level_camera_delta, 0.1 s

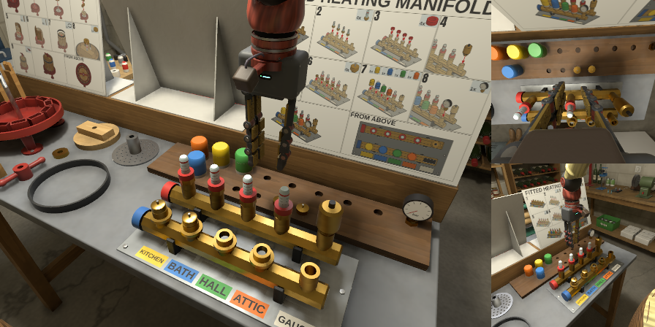R 36 319 448, -1 100 -1, 89 1 -46, 35. Base. Camera 1322, -1 60 80, 100 2 0

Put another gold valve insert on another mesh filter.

R521548515501500499500
